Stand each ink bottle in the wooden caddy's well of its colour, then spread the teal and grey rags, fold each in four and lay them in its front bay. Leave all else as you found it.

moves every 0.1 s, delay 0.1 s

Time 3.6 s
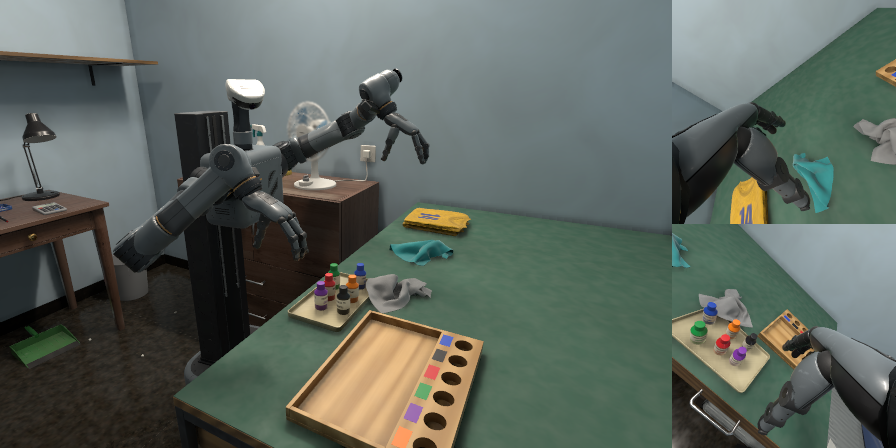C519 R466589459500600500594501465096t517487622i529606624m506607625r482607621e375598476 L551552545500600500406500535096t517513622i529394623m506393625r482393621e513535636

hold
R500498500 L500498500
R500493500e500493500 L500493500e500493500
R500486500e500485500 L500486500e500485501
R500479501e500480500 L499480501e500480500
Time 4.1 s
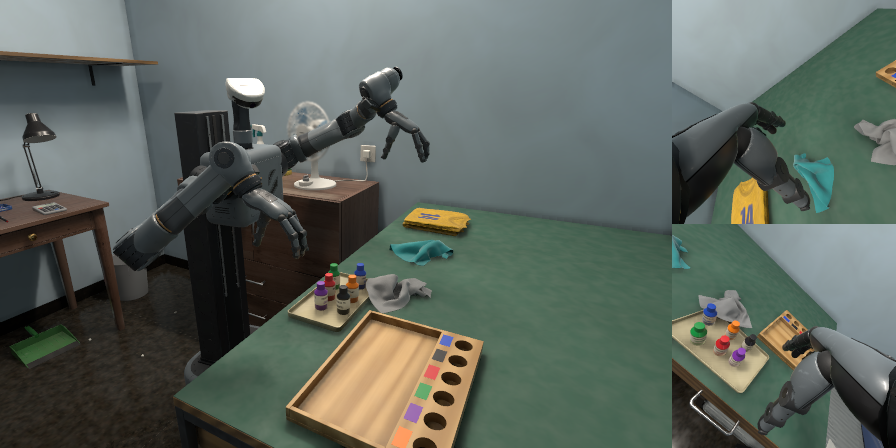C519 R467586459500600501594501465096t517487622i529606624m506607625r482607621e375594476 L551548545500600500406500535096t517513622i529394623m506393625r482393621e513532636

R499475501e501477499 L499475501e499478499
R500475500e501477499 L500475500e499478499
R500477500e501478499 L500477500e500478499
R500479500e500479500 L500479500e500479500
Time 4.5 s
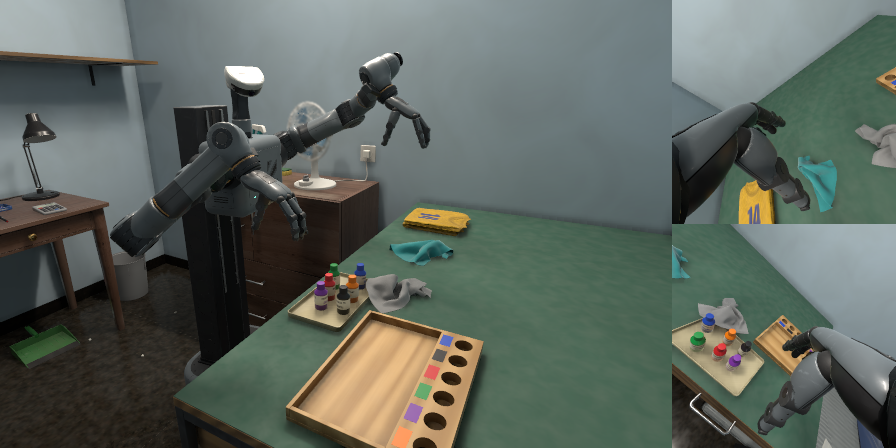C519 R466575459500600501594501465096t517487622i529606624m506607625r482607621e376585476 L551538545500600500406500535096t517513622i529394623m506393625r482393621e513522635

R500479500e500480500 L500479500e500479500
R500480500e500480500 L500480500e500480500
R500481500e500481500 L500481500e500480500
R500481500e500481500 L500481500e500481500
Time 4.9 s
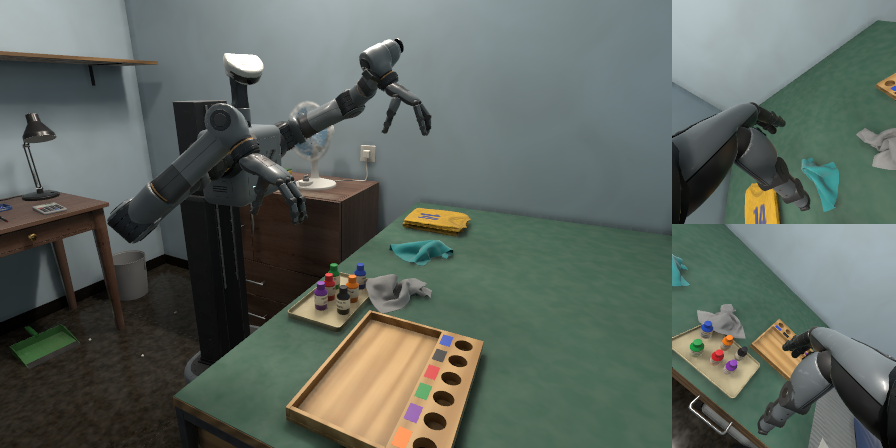C519 R466566459500600500594501465096t517487622i529606624m506607625r482607621e376576476 L551529545500600500406500535096t517513622i529394623m506393625r482393621e513513635

R500480500e500481500 L500480500e500481500
R500480500e500481500 L500481500e500481500
R500482501e499481501 L500482500e500481501
R500486501e498483502 L500485501e501482502
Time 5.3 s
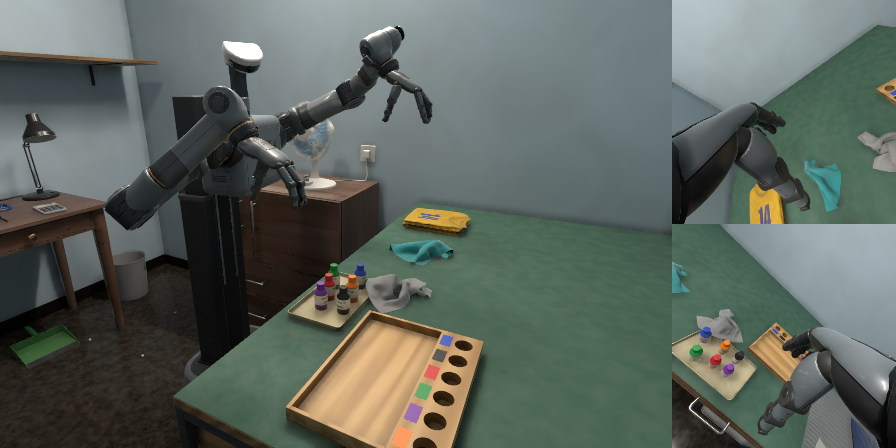C519 R466558459500600500594501465096t517487622i529606624m506607625r482607621e376567476 L551521545500600500406500535096t517513622i529394623m506393625r482393621e513505635

R500492500e498489503 L500491501e501488502
R500497500
hold
hold
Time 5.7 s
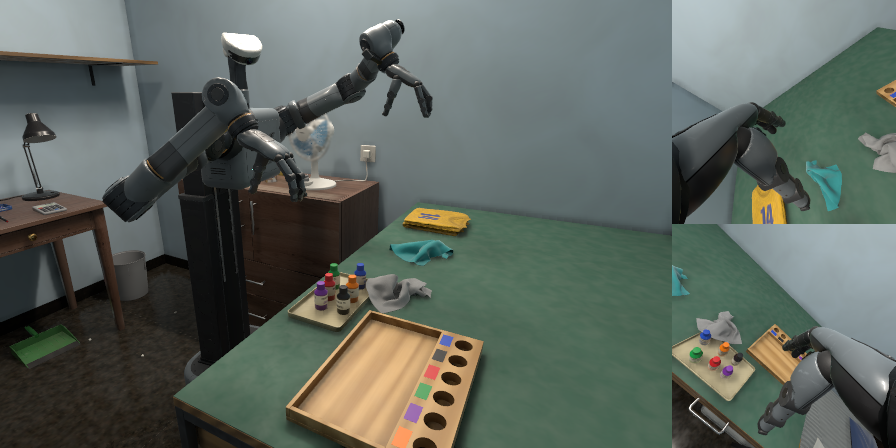C519 R466556459500600500594501465096t517487622i529606623m506607625r482607621e375565477 L551519545500600500406500535096t517513622i529394623m506393625r482393621e513502636

hold
hold
L499500500
L498502497498500502500
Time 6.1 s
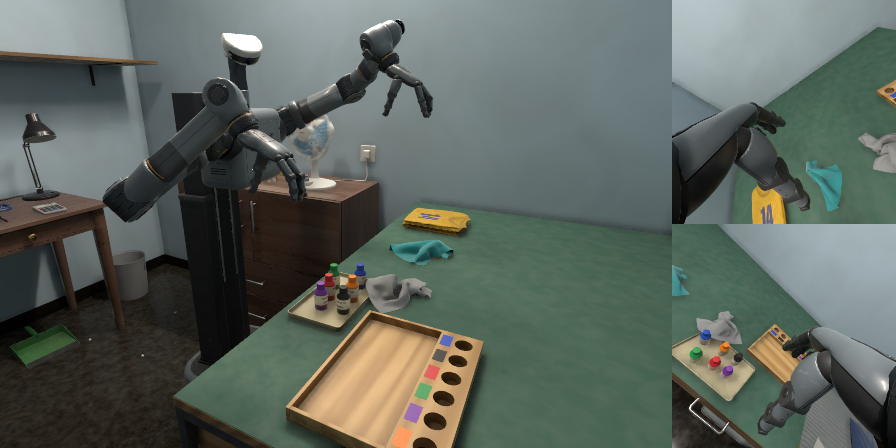C519 R466556459500600500594501465096t517487622i529606624m506607625r482607621e375565476 L551518545500600500406500535096t517513622i529394623m506393625r482393621e513502636

L495504493494501504500
R500500500 L491506489489501507500
L487506486485500511500
L483506483481500515500e506516509
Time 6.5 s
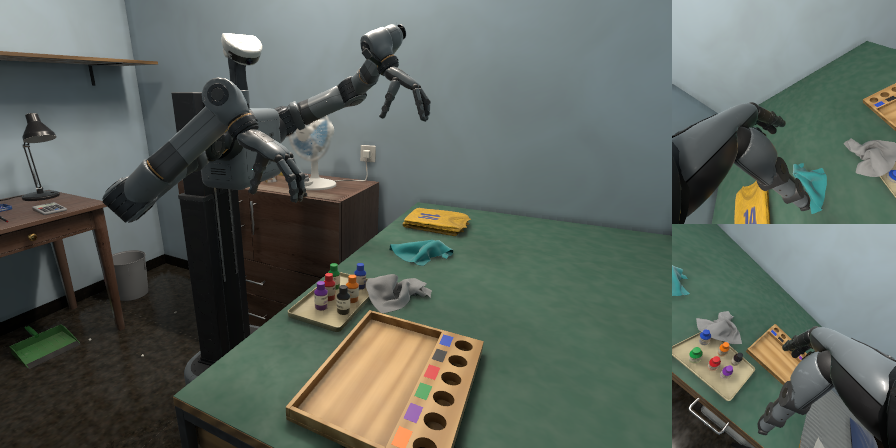C519 R466556459500600500594501465096t517487622i529606624m506607625r482607621e375565476 L546521540489598485407495536096t517513622i529394623m506393625r482393621e515506637

L479504480476499519500e506518513
L475499480473497524500e506523517
L473491482470496529500e507528516
L473482486468494535500e506532519
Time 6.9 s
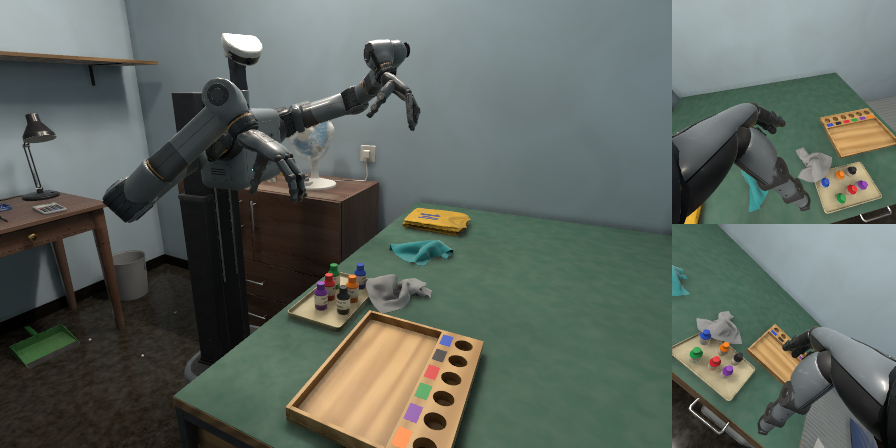C519 R466556459500600501594501465096t517487622i529606623m506607625r482607621e375565476 L535520530460576449410478538096t517513622i529394623m506393625r482393621e518516643

L476473493466492541500e504534522
L483463502465490547500e501535526
L493455512465490552500e498535528
L506451523465489558500e496537528
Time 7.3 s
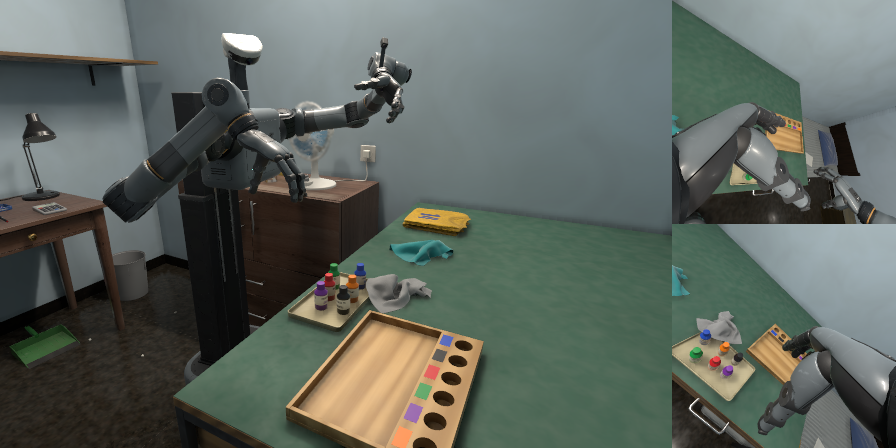C519 R466556459500600501594501465096t517487622i529606624m506607625r482607621e375565476 L527502529441505420432443546096t517513622i529394623m506393625r482393621e519530654

L521452535466489563500e492540529
L535458547467491567500e488540530
L548469557468492570500e484536532
L559482564468492571500e480532534
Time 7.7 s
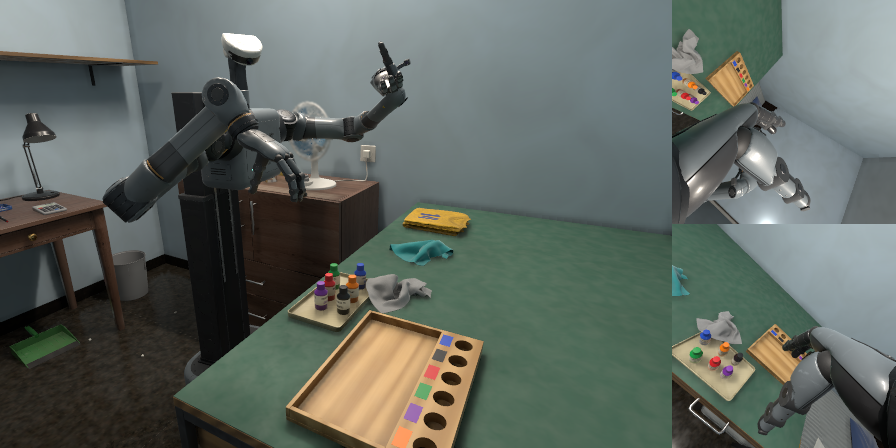C519 R466556459500600501594501465096t517487622i529606624m506607625r482607621e375565476 L543481548491428431490432572096t517513622i529394623m506393625r482393621e514545668

L565498569467492572500e478528532
L567517571467492572500
L562537569467492571500
L555554568468491569500
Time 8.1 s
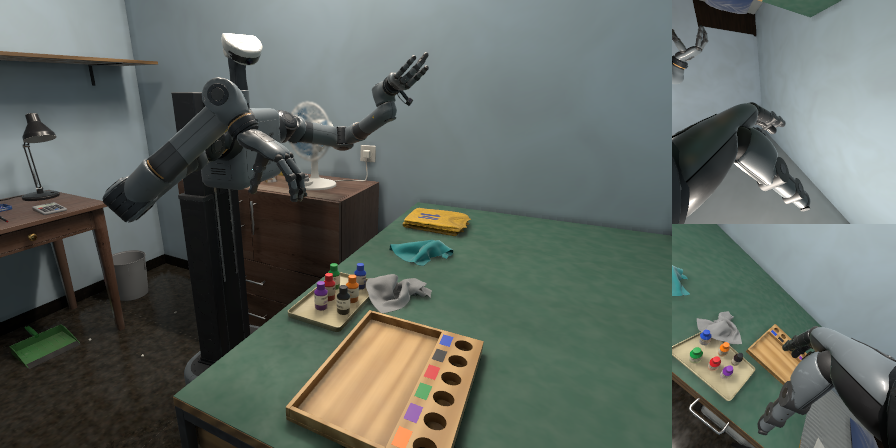C519 R466556459500600501594501465096t517487622i529606624m506607625r482607621e375565477 L573488579576442470528487595096t517513622i529394623m506393625r482393621e504555682

L547567568469488566500e472513528
L535577566470485563500
L501500505499499502500
hold
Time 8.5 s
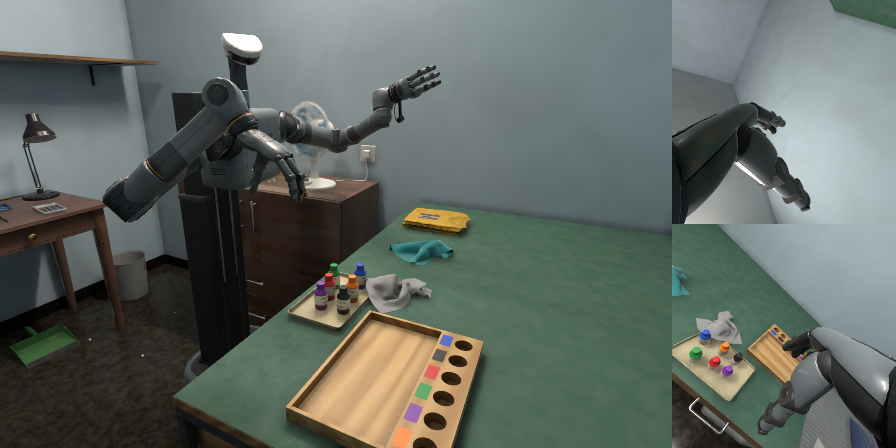C519 R466556459500600501594501465096t517487622i529606623m506607625r482607621e375564476 L581497588592466480524509597096t517513622i529394623m506393625r482393621e500556686

L500499503500500500500
hold
L499499501
hold
Lr500505501
Lr502527499
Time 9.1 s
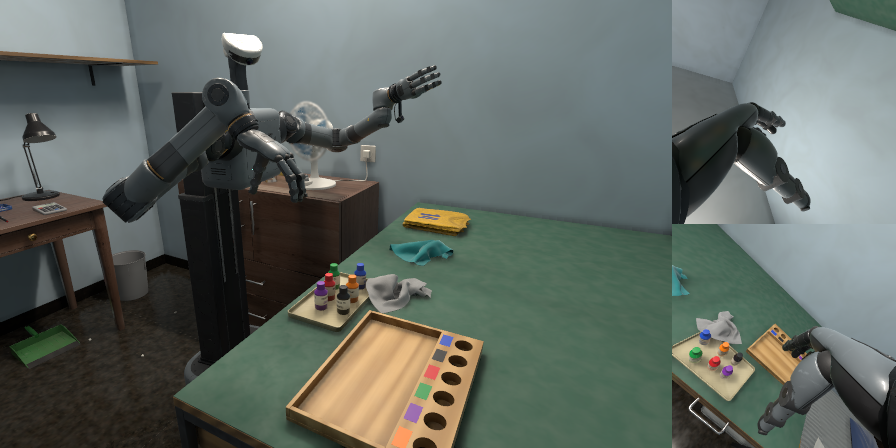C519 R467556459499600501594501465096t517487622i529606623m506607625r482607621e375565477 L581497588592466480524509597096t517513622i529394623m506393625r482393621e500556686

Lr505559478
Lr504559453
Lr502535449
hold
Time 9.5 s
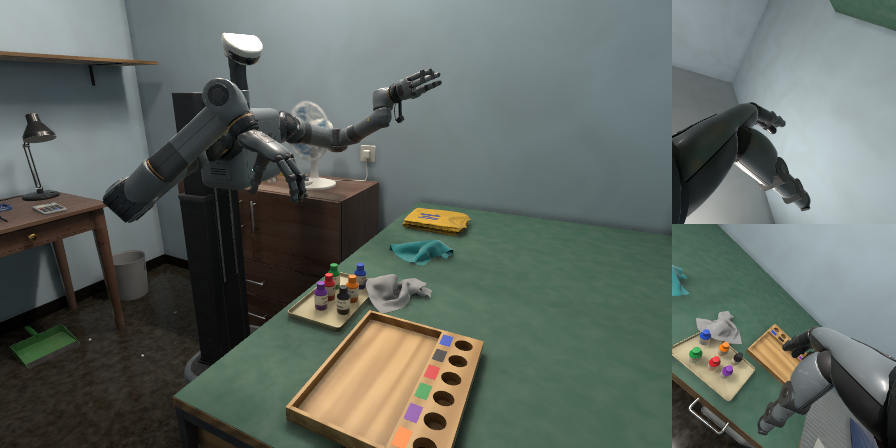C519 R467556459499600501594501465096t517487622i529606624m506607625r482607621e375565477 L581497588592466480524509597096t517513622i529394623m506393625r487458588e500556686

Lr500501491
Lr500500497
hold
Rr500495501
Rr502473499
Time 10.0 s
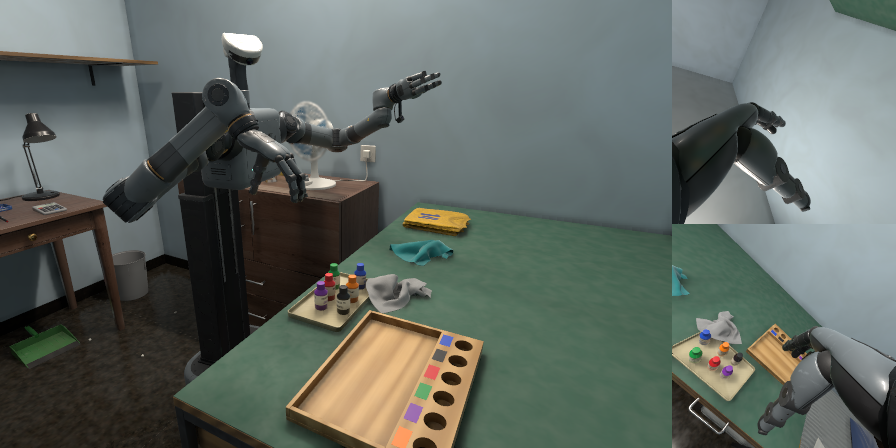C519 R467556459499600501594501465096t517487622i529606623m506607625r482606621e375565476 L581497588592466480524509597096t517513622i529394623m506393625r487460567e500556686

Rr505441478
Rr504442453
Rr502465449
hold
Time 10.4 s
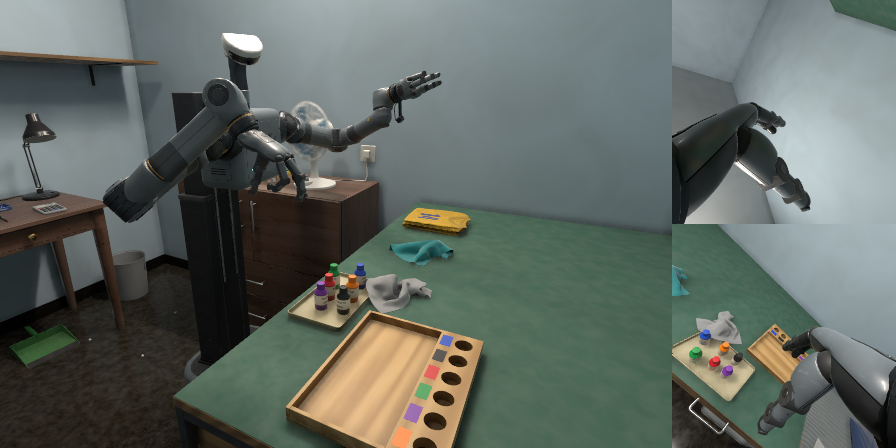C519 R467556459499600501594501465096t517487622i529606623m506607625r487541579e375565476 L581497588592466480524509597096t517513622i529394623m506393625r487460567e500556686

hold
Rr500500497
B500500498
B500500493
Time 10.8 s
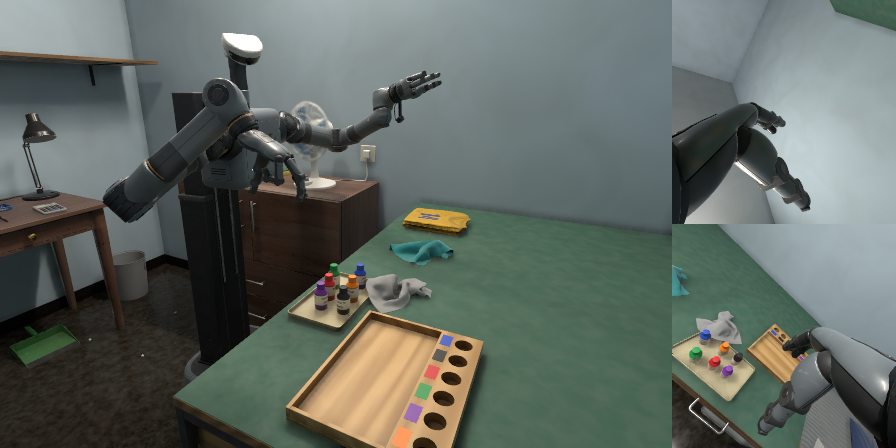C519 R467556459499600501594501465096t517487622i529606623m506607625r487540567e375565477 L581497588592466480524509597096t517513622i529394623m506393625r487460567e500556686

B500500485
B500500475
R499500499 B500500465
B500500457
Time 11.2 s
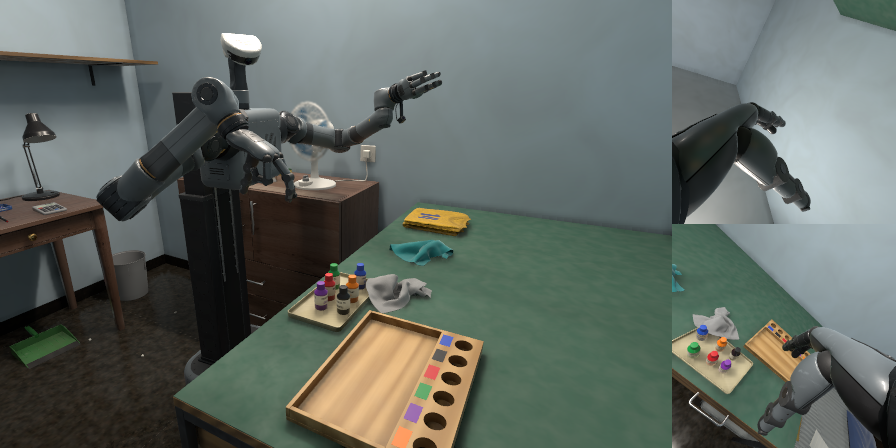C519 R457556456500600500591501459096t517487622i529606623m506607625r487540567e367564479 L580497578590466474531509595096t517513622i529394623m506393625r487460567e505556680

R499500499 L500500498 B500500451
B500500445
R499500500 B500500439
L499500499 B500500433
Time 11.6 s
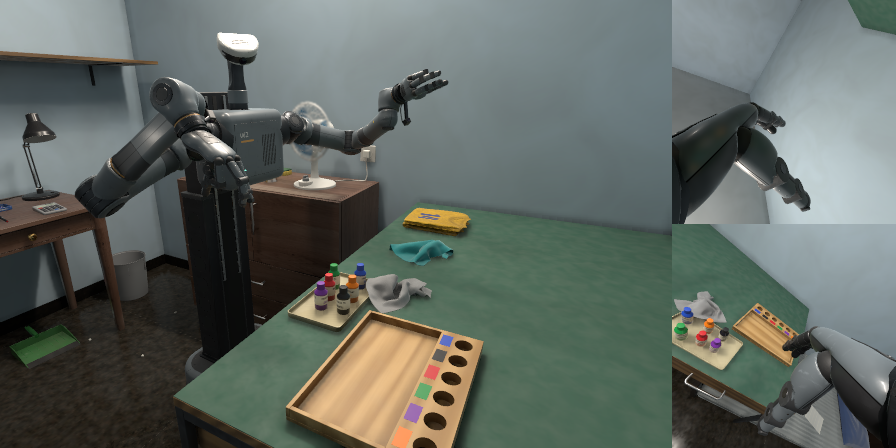C519 R433556449500600501584501445096t517487622i529606623m506607625r487540567e349565487 L575497549585466460546509588096t517513622i529394623m506393625r487460567e518556662

R499500500 B500500428
R499500500 B500500424
L499499500 B500500421
B500500418
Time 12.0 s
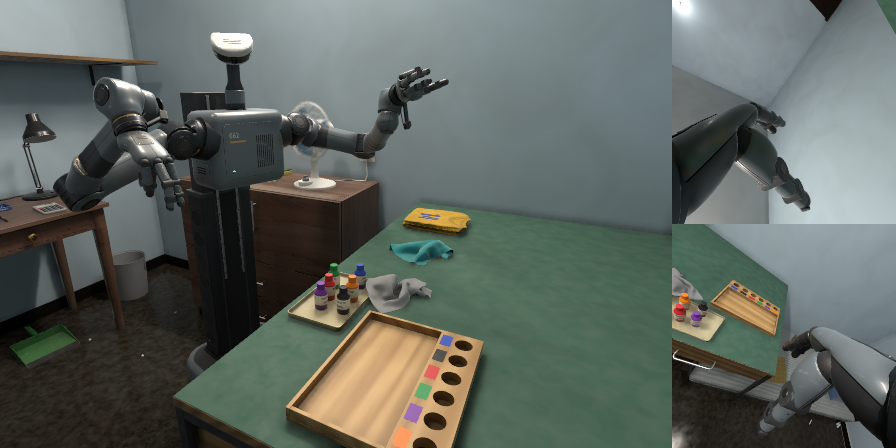C519 R400556447500600501569501428096t517487622i529606623m506607625r487540567e326565503 L560497513574466442564509576096t517513622i529394623m506393625r487460567e530556636

R499500501 B500500417
B500500417
B500500418
B500500419
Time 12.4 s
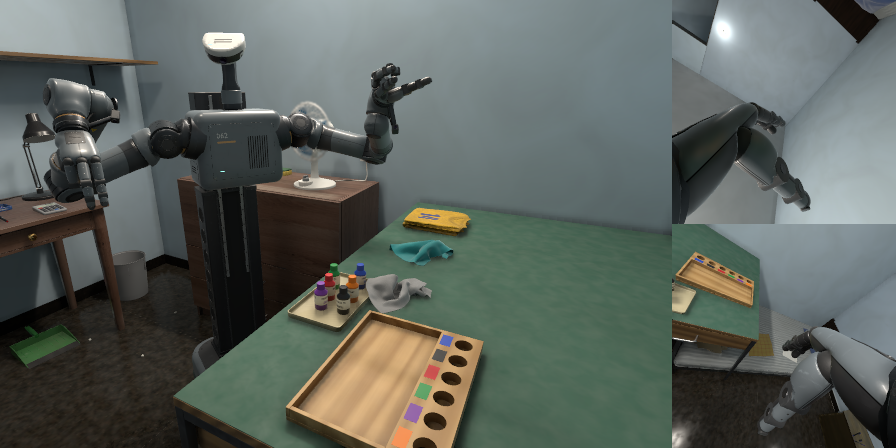C519 R363556454500600501549501413096t517487622i529606623m506607625r487540567e305565526 L534497477557466425581509558096t517513622i529394623m506393625r487460567e536556604

B500500421
B500500425
B500500430
B500500435
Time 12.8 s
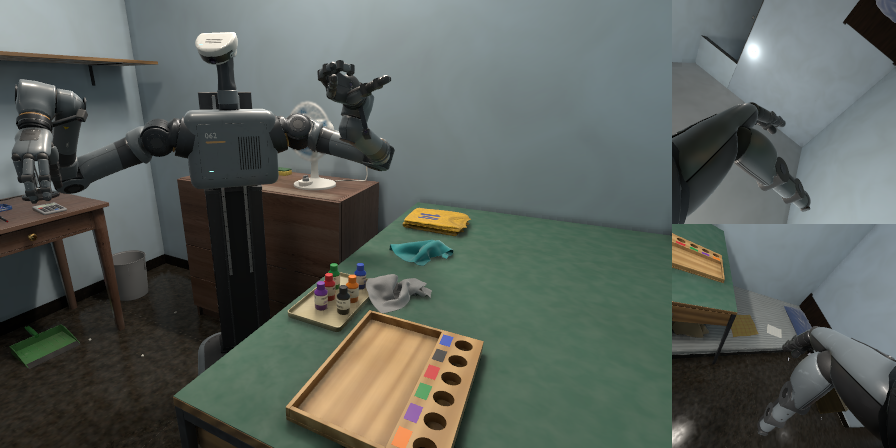C519 R332556467500600501528501404096t517487622i529606623m506607625r487540567e292565551 L504497452539466414592509538096t517513622i529394623m506393625r487460567e534556575

L501500501 B500500441
R501500500 B500500448
B500500456
R501499499 B500500464
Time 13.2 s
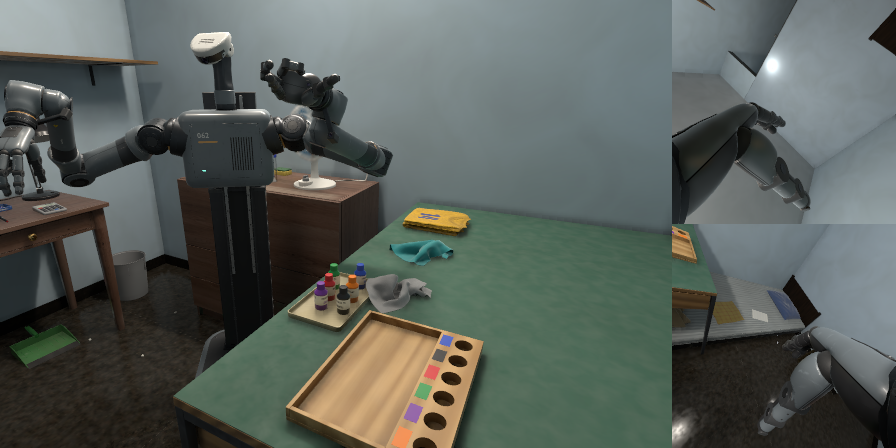C519 R312556481500600501512501401096t517487622i529606623m506607625r487540567e286565570 L479497438524466409597509523096t517513622i529394623m506393625r487460567e529556555

L502500501 B500500472
B500500480
R501500500 B500500488
R502500500 L501500500 B502500495
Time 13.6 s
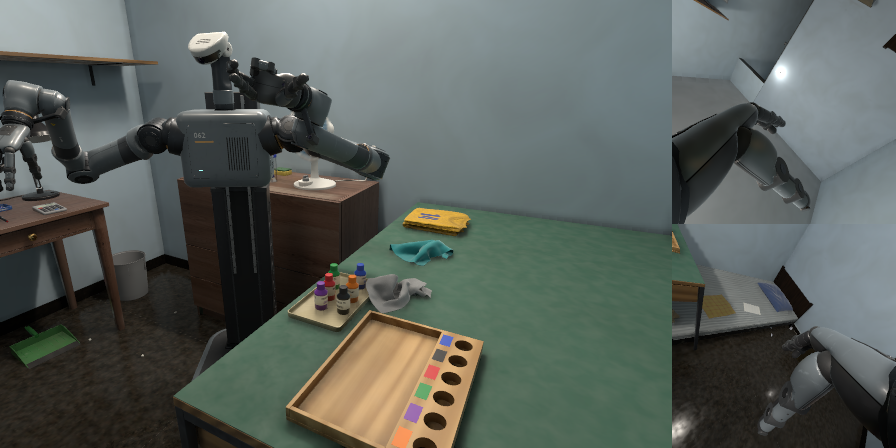C519 R305556488500600501505501400096t517487622i529606623m506607625r487540567e285565578 L469497434518466408598509516096t517513622i529394623m506393625r487460567e526556547

L501500500 B509500493
B520500485
B532499474
R498503495 L498503494 B543499465
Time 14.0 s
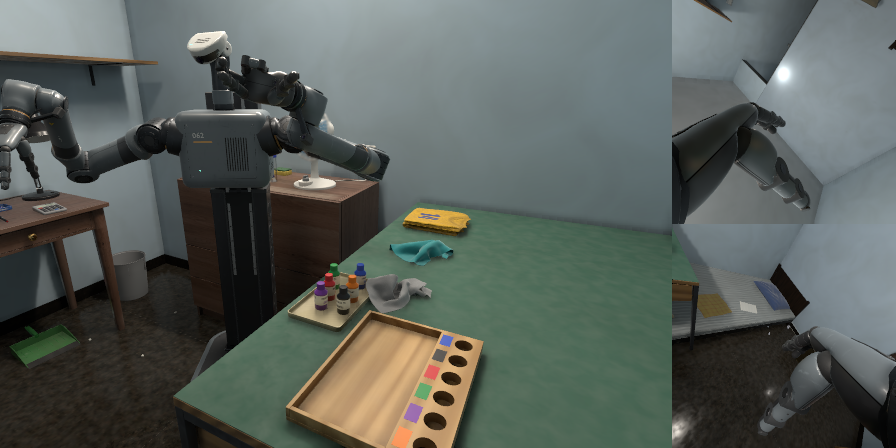C519 R301555485500600500501500400096t517487622i529606623m506607625r487540567e284565575 L463496425514465407599509512096t517513622i529394623m506393625r487460567e525556534

B551498458
R498501498 L498501497 B558498454
B562497450
B564497449
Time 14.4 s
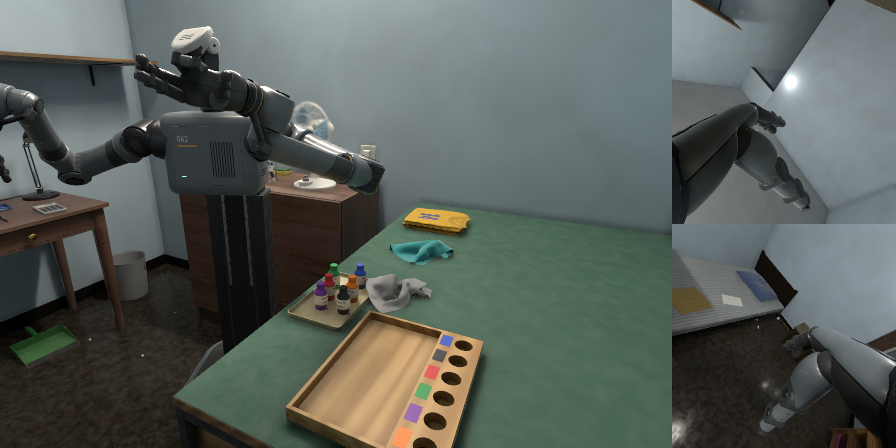C519 R286556476500600500488500401096t517487622i529606623m506607625r487540567e282565568 L438497393501466406600509498096t517513622i529394623m506393625r487460567e514556494

R499501500 B564497449
B562497452
L499499501 B557498455
B550498461
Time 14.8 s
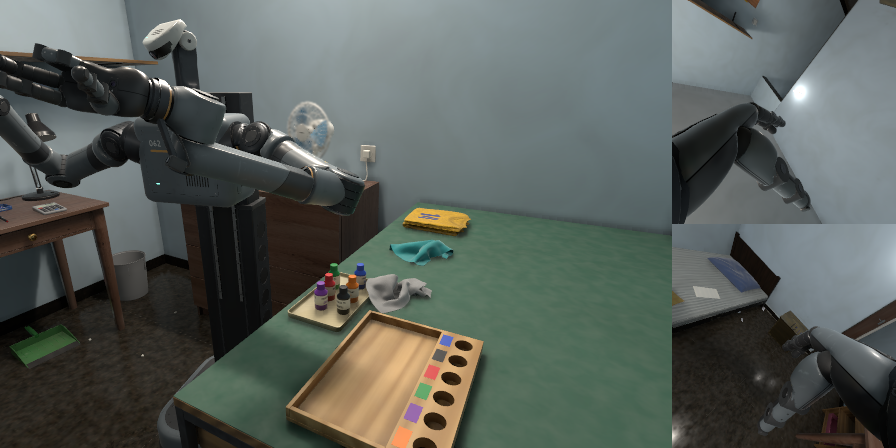C519 R268556468500600501473501404096t517487622i529606623m506607625r487540567e279565560 L406497363487466407598509483096t517513622i529394623m506393625r487460567e497556452

R501499502 B540499469
L502498503 B530499477
L503498504 B519500486
R502498502
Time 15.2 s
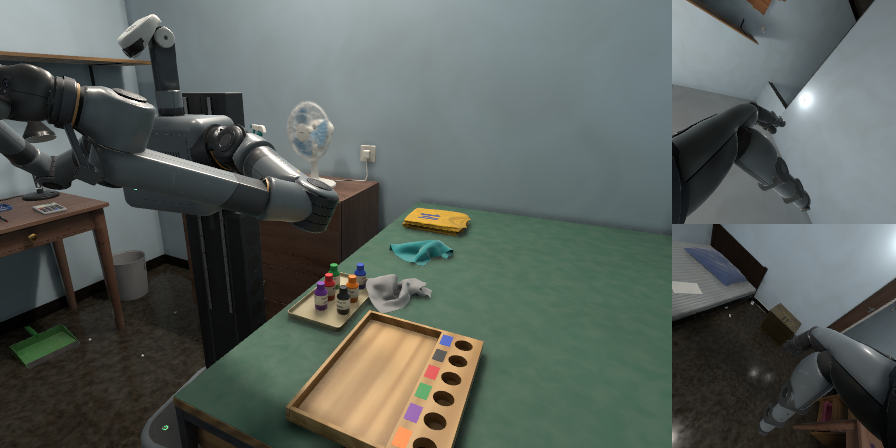C519 R259556465501600501466501406096t517487622i529606623m506607625r487540567e276565556 L388497350480466408597509476096t517513622i529394623m506393625r487460567e486556432

B501500504
B500500511
B501500518
B502500525
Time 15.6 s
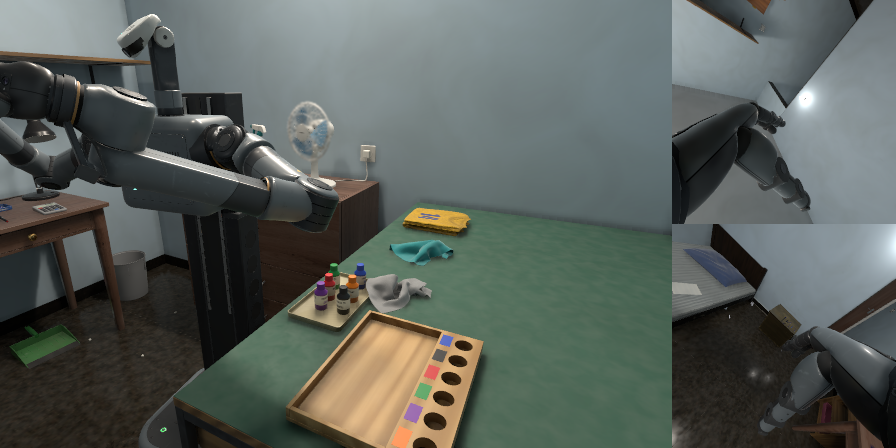C519 R261556462500600500468500405096t517487622i529606623m506607625r487540567e275565553 L393496351483465408597509478096t517513622i529394623m506393625r487460567e488556434

R500501497 L501501497 B502500531
B503500537
L502499502 B504500543
R501499500 B504500549
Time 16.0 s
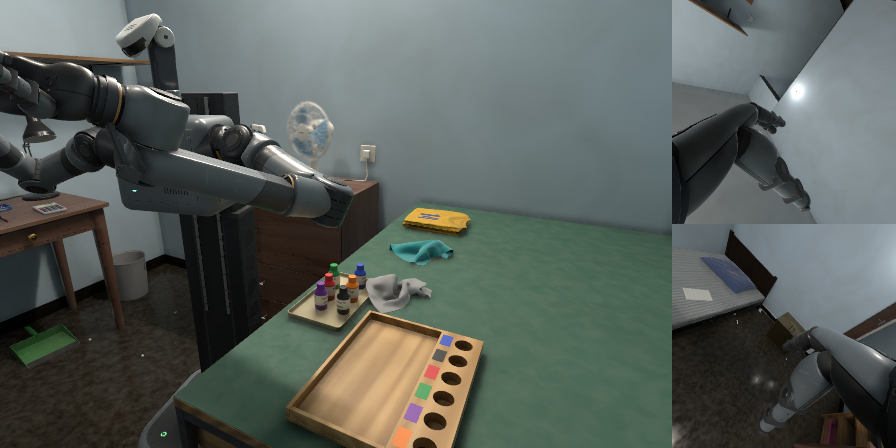C519 R268556445500600500478500402096t517487622i529606623m506607625r487540567e273564538 L412497350493466406599509489096t517513622i529394623m506393625r487460567e497556443

L501501499 B504500554
B505500559
B506500564
B506500569
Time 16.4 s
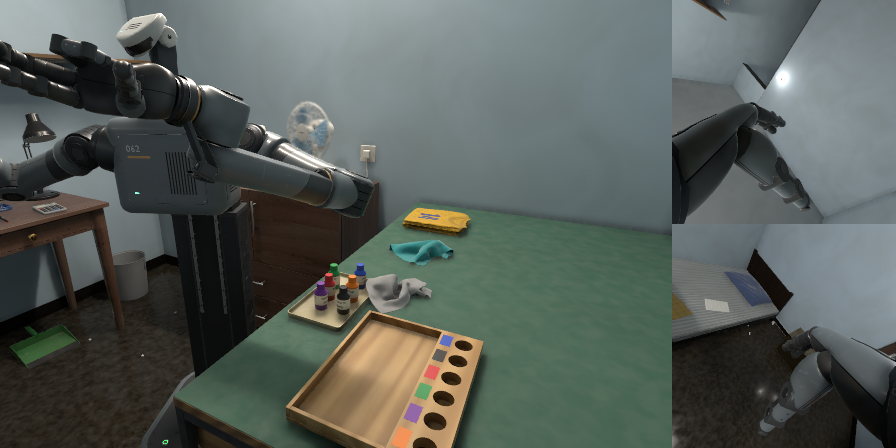C519 R283556422500600501496501400096t517487622i529606623m506607625r487540567e271564514 L442497353509466407599509506096t517513622i529394623m506393625r487460567e509556460

R501500500 L501500501 B506500573
B507500576
B507500579
B507500582
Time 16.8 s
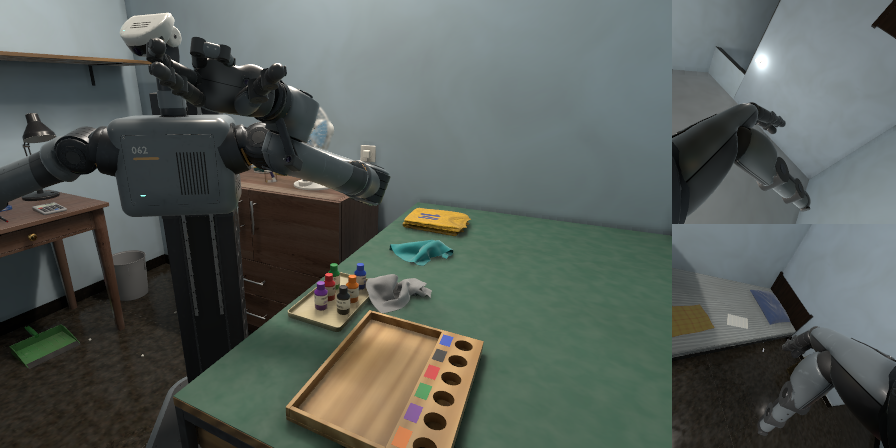C519 R308556396500600501518501402096t517487622i529606623m506607625r487540567e276564484 L479497365530466411595509529096t517513622i529394623m506393625r487460567e520556485

B507500584
R501499500 B507500585
B507501586
L501500501500499500500 B508501587
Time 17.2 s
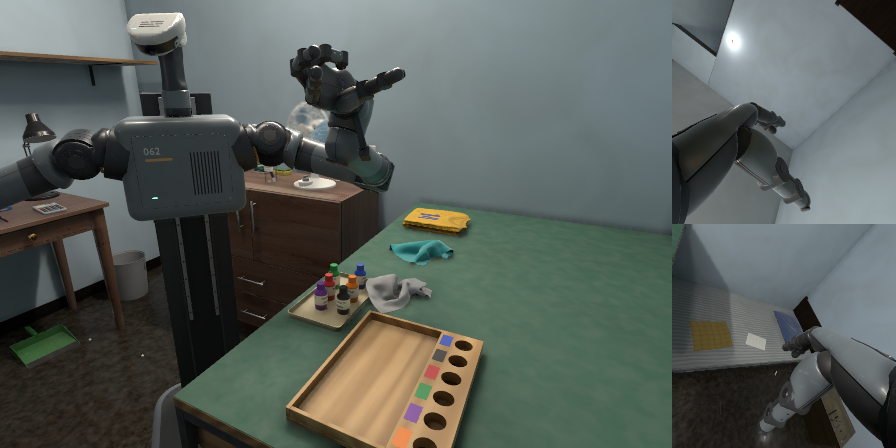C519 R343556375500600501542501409096t517487622i529606623m506607625r487540567e289564452 L515497388551466421585509552096t517513622i529394623m506393625r487460567e525556514

B508501586
L500500500 B507501584
B507501583
B507501581
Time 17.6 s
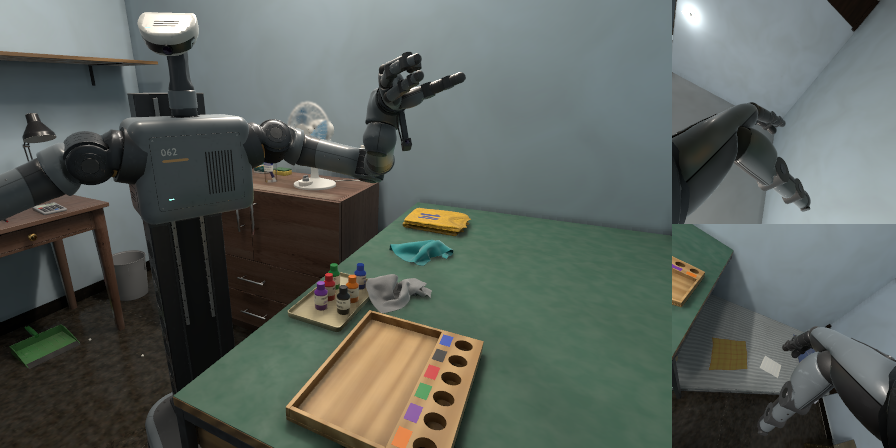C519 R381556363500600501564501423096t517487622i529606623m506607625r487540567e310564424 L545497419570466437569509572096t517513622i529394623m506393625r487460567e523556544

B507500579
B507500575
R499500500 B506500571
B506500567
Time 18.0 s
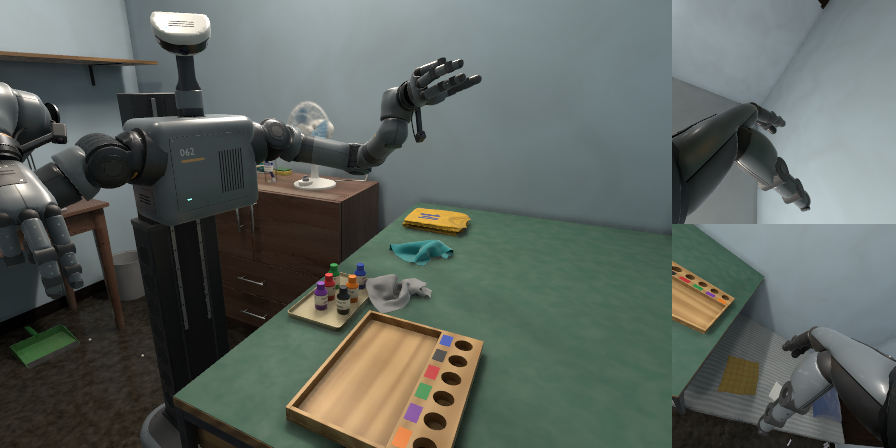C519 R417556362500600501580501440096t517487622i529606623m506607625r487540567e335564404 L565497453582466455551509586096t517513622i529394623m506393625r487460567e514556570

L499499500 B506500563
B505500558
B504500553
R499500500 B504500547
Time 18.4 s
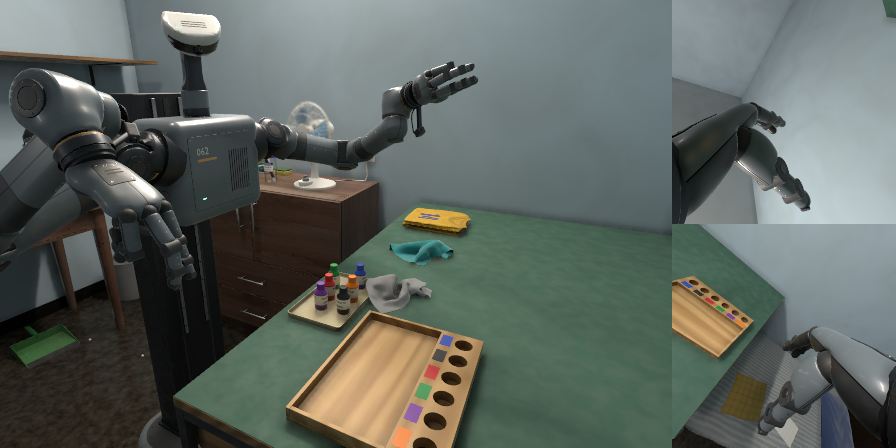C519 R445556366499600501589501455096t517487622i529606623m506607625r487540567e356564393 L574497482589466470535509593096t517513622i529394623m506393625r487460567e504556588

B504500541
R499500500 L499500499 B503500534
R499500500 B502500528
L499499499500501500500 B502500521
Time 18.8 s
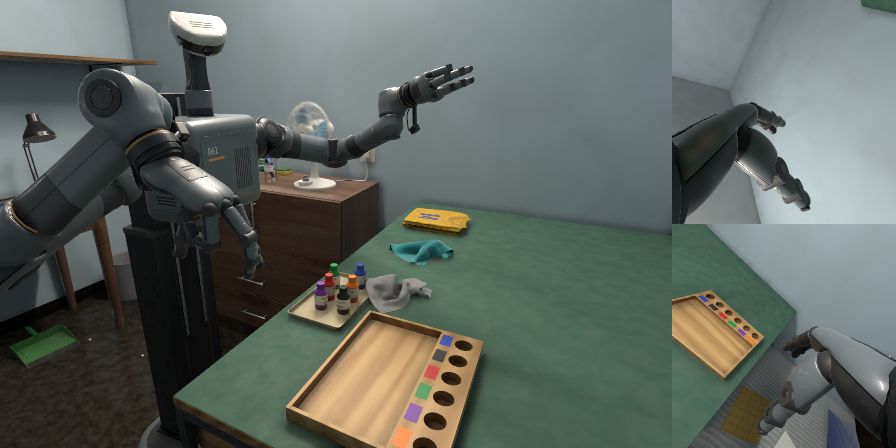C519 R462556371499600500594501465096t517487622i529606623m506607625r487540567e370564389 L577497500592466480524509597096t517513622i529394623m506393625r487460567e496556598

L499499499 B502500515
R499500499 B501500508
hold
L499499499
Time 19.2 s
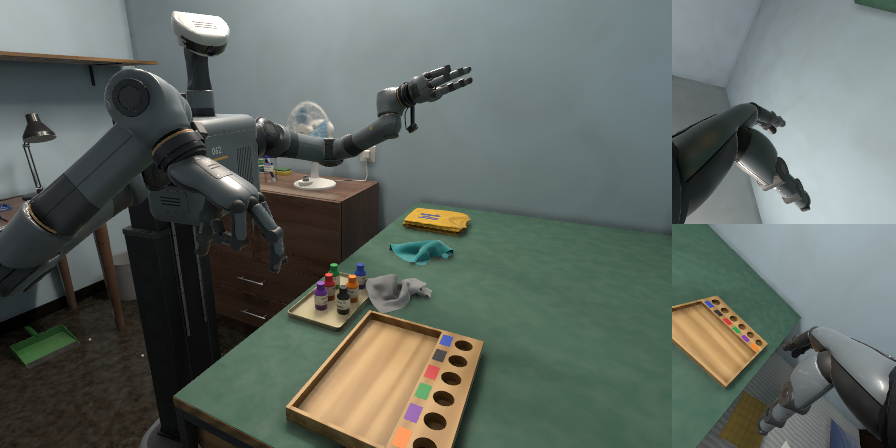C519 R466556372499600500595501468096t517487622i529606623m506607625r487540567e374564388 L578497505592466482522509597096t517513622i529394623m506393625r487460567e494556600

hold
hold
hold
hold
Re509510501
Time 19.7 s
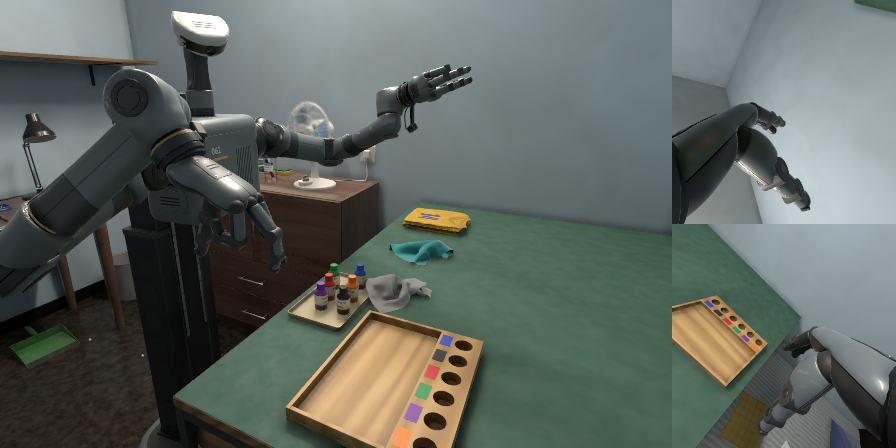C519 R466556372500600500595501468096t517487622i529606623m506607625r487540567e374564388 L577497505592466482522509597096t517513622i529394623m506393625r487460567e494556600

Re521521502
Re527525503
R500500500e529525504
Re530523505
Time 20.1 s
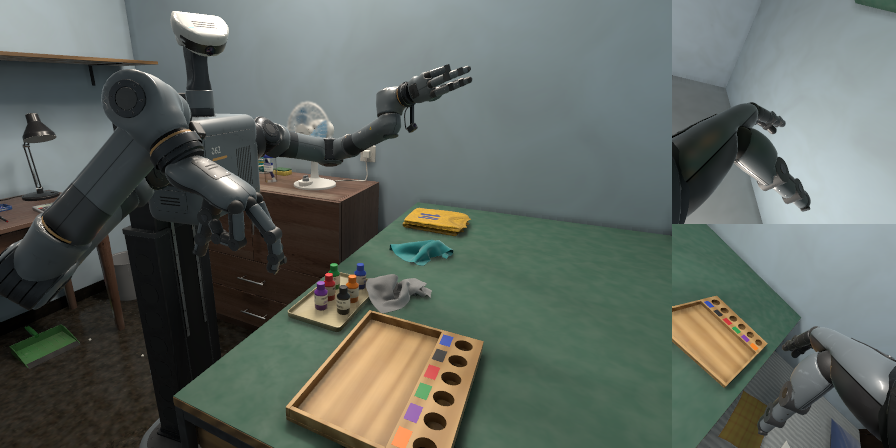C519 R466556372500600500595500467096t517487622i529606623m506607625r487540567e385575389 L577497504592466482522509597096t517513622i529394623m506393625r487460567e494556600

R501501502t500503501i500498501m500497500e528519506 L500501502t500497501i500502501m500503500
R506505509t500508502i499492501m500492500e511509504 L498506505498498504500t500492502i499508501m500508500
R511511518500499500500t500512502i499489501m500488500e492498501 L496514509496496508500t500488502i499511501m500512500
R517517528500498500500t500511501i499488500m500488500e477488497 L494523514493494513500t500489501i499512500m500512500
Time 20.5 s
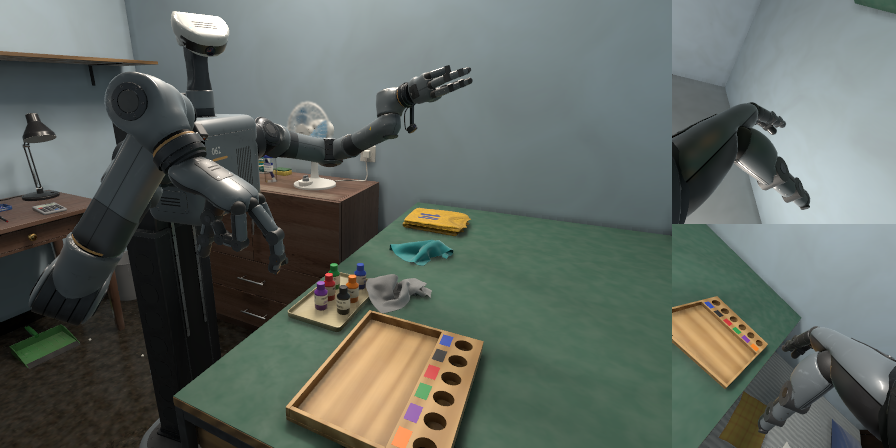C519 R468557375500600500595500468092t517492623i528600625m506602625r487540567e389579391 L577499506594469485520512597092t517508623i528400625m506398625r487460567e492558601

R521520534500498500500t500511500i499489500m500488500e479486496 L493526517492492515500t500489500i499511500m500512500
R517517528t500509500i499488500m500488500e490493498 L495521513494494512500t500491499i499512500m500512500
R511511518500499500500t500510500i499489500m500488500 L498514508496496508500t500490500i499511500m500512500
R507508512t500509500i500495500m500495500 L499510504497497506500t500495500i500505500m500505500
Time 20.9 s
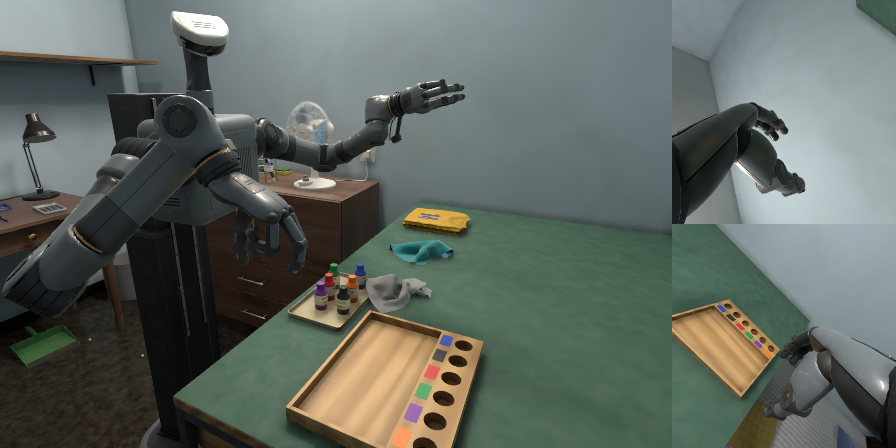C519 R475565387499600500595501470063t517506624i527585625m506586625r487540567e384575389 L575509512599486495508524597063t517494624i527415625m506414625r487460567e488562603

R507507510t500503500i500497500m500496500 L498509504497497505500t500495500i500503500m500504500
R506507511500499499500t500502500e506508504 L498509505497498505500
R506507508i500498500r500500499e529533517 L498509506498498505500t499497500
R507508511t500500499i500499500e560558539 L498509506498497506500t500493499i500505499m500504499r500500499
